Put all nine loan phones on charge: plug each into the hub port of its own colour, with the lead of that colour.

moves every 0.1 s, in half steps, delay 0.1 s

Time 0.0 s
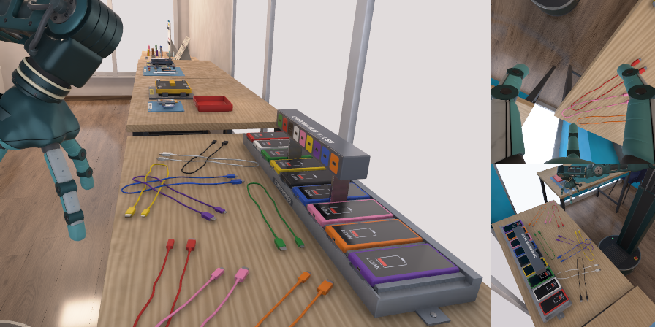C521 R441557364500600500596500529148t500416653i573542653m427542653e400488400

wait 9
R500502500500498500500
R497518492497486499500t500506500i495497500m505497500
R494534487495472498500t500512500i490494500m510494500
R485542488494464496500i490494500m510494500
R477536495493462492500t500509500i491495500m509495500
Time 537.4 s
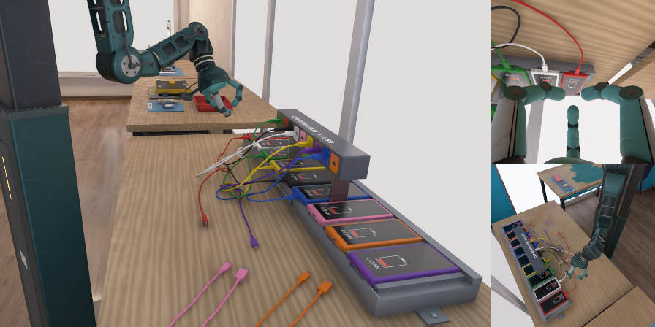C521 R496560535548582531497467594027t500478636i519511636m482510636e425525486

R516468399495514498500
R517476397495520498500
R516480395494522500500
R516482393494526500500
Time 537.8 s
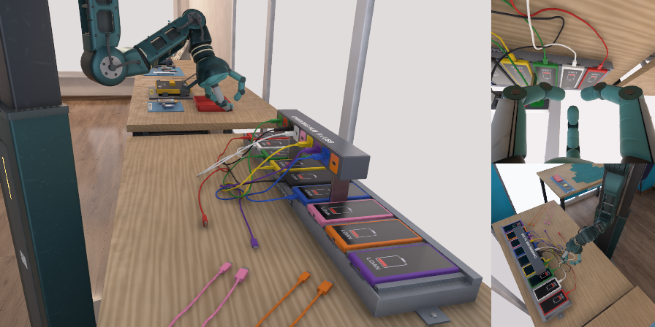C521 R499553514551582524505469595027t500478636i519511636m482511636e420525481

R514488394496530499500
R514496394496534501500
R514500394496538501500
R514504394499540503500
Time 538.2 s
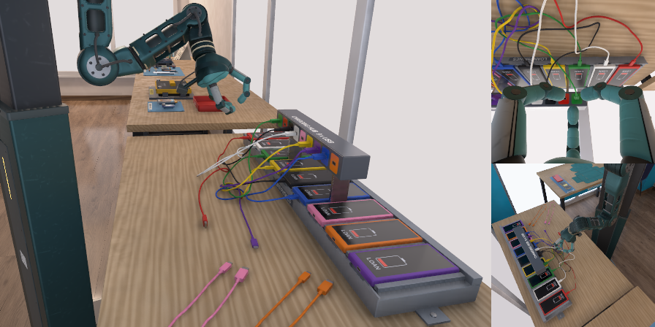C521 R502551491554583511526472592027t500478636i519511636m482511636e418525482

R512506394499542503500
R505514394499544503500
R497524395499548503500
R487538401501552502500
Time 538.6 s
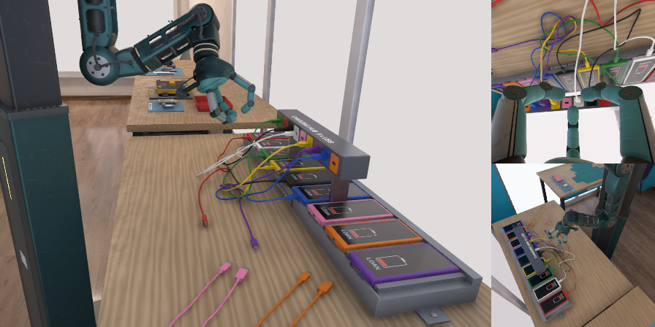C521 R503553468553584494553472580027t500478636i519511636m482511636e421525484

R477548409503554503500
R470556415503556503500
R469560418503556503500
R470560421503556503500
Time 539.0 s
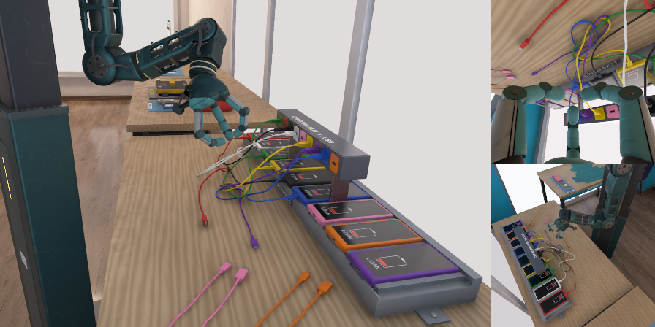C521 R498563449546586477580472553027t500478636i519511636m482511636e423525484

R472558427503556503500
R475554441503554503500
R479552452503554503500
R481552458506554504500
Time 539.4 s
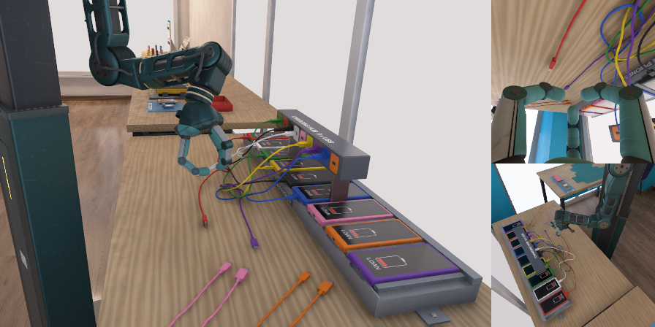C521 R492576434532587464594472518027t500478636i519511636m482511636e429525482

R482552462506552504500
R486544467505546502500
R488534472503536503500
R492520484503522501500
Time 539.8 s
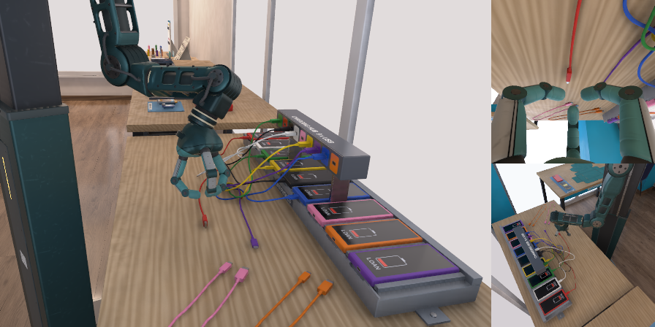C521 R488586426516589458595474482027t500478636i519511636m482511636e438524477

R496508495
hold
hold
hold
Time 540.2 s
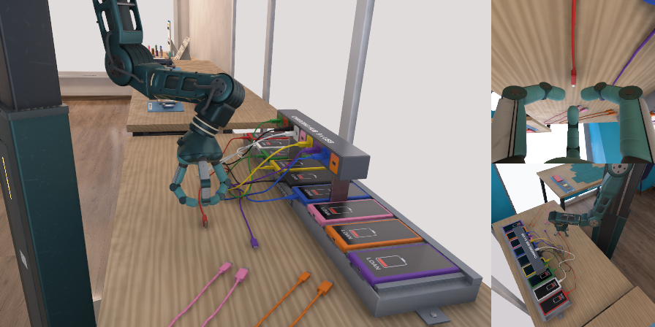C521 R487588425513590458594475476027t500478636i519511636m482511636e438523476

hold
R501506502507500502500t500505500i497498500m503498500
R501512504517502505500t500505497i493496496m506496496
R502518506523502507500t500502500i498499500m501499500
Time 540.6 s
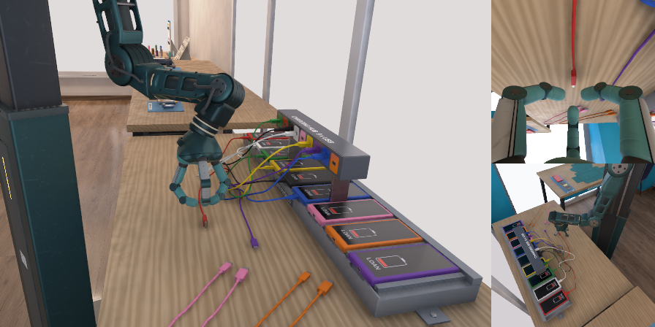C521 R487588425513591461594477475024t500480636i518510636m483510636e440523475

R502522506528502507500t500503499i495497498m504498498
R502524506527502505500t500509495i489494492m511493492
R501524504523502505500t500501500i499499500m501499500
R501522504t500498502i504502503m497502503
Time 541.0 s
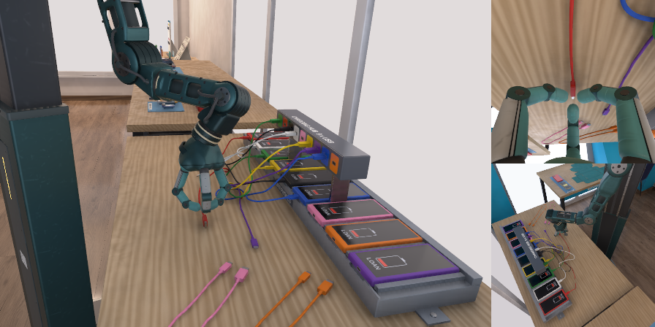C521 R487593427508597478594486470007t500487633i509505631m490506631e446521469

R503520503504500501500
R508512504
R511504502
R514504504m498501502
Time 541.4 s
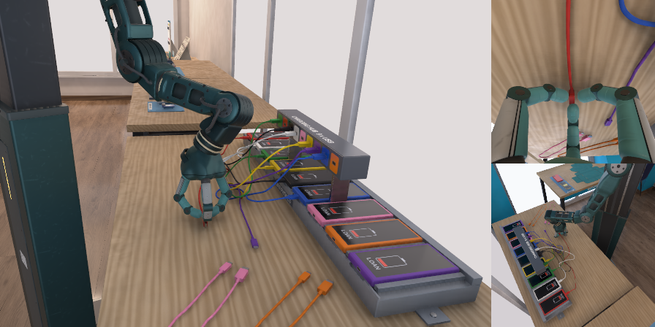C521 R488596427507598482594488470018t500482636i515509636m486508635e448520468

R516504503
R514502504m497501503
R513502502m497502504
R509504501
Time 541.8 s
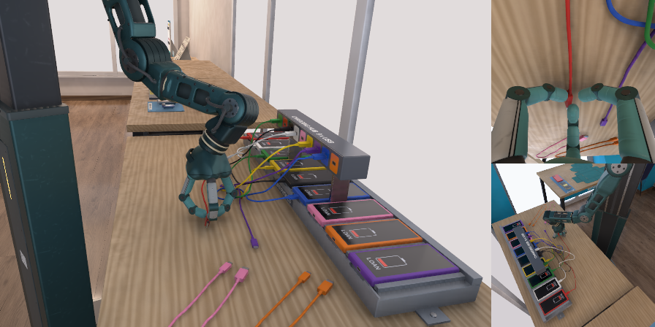C521 R491596428507598482595488470019t500481636i516509636m485508635e451519467

Rt500501500
Rm499501502
Rt500500501
R498500501
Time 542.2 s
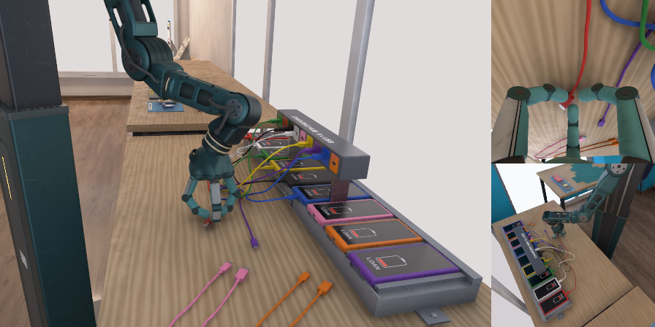C521 R492597428507598482595488470020t500483636i516509636m483510638e451519467

Rm501499499
hold
Rm502499498
R500502500t500499501
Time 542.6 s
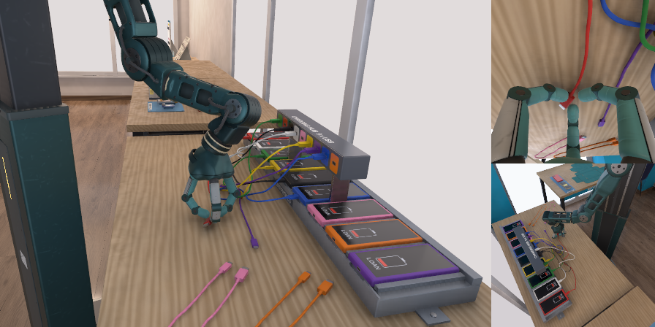C521 R492597428507598482595488470020t500483636i516509636m483510638e451519467

R500504500
R498504501m502499499
R497506499m502499499
R495506498
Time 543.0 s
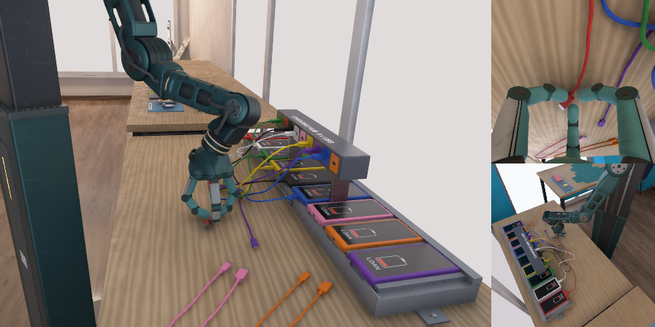C521 R492597428507598482595487470020t500482636i516509636m484509637e451519467

R491506499m502499499
R489506500m502499499
hold
hold
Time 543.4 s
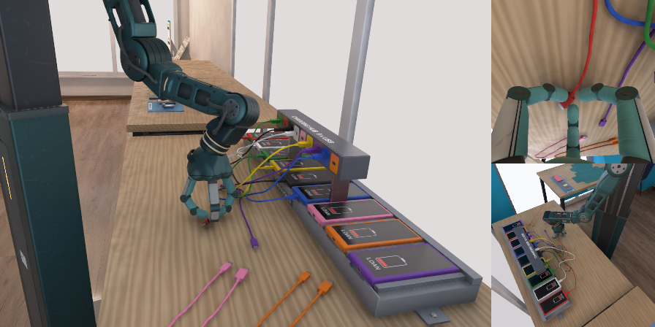C521 R491597428508598482595487470019t500482637i516509636m485509635e450519467

hold
Rm501500502
Rm500500503
R496506499499500503500t500496499i504502500m496502503
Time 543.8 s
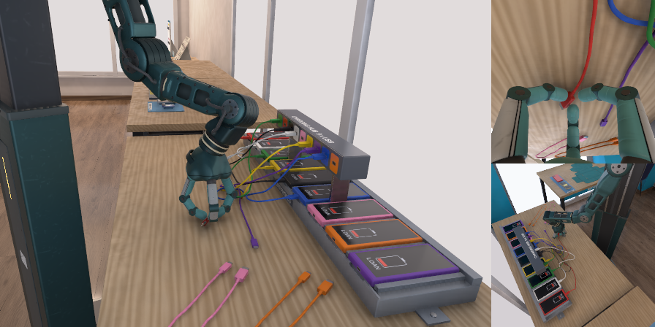C521 R491597428507598482595487470019t500482637i516509636m485508634e450519467

R493506498496500506500t500495499m495503504
R492504496496502506500m494504504
Rm497502501
R499498498498500501500t500501500m499500499
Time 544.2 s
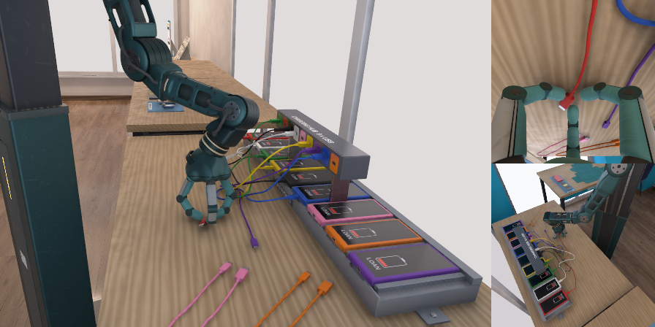C521 R490598427504598479595489470028t500477636i519511636m481511638e451519467

hold
hold
hold
hold
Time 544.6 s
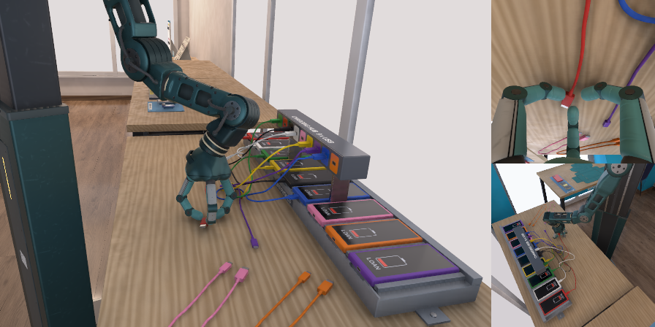C521 R489597427504598479595489470028t500478637i519511636m481511637e450519467

hold
hold
R498500501496508499500
R497500499491516499500
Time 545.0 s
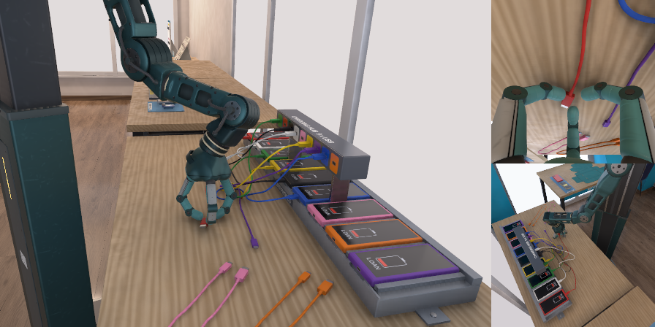C521 R489597427504598478595489470028t500478636i519511636m481511637e450519468

R495500498487524498500
R496498495482528498500
R496500495480530498500
R496500495483530500500
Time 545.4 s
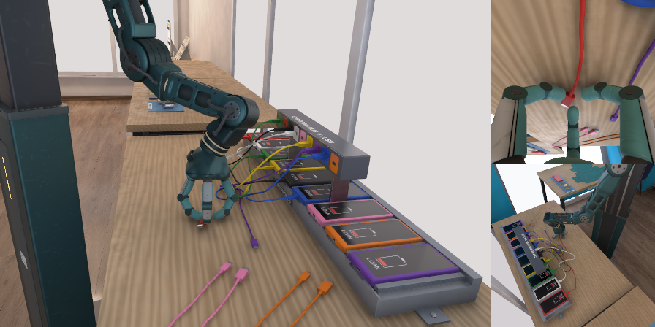C521 R489597426501595468588484455028t500478636i519511636m481511637e450520469

R497502497487524500500
R499500498492516501500
R499500498
R499500498498502501500
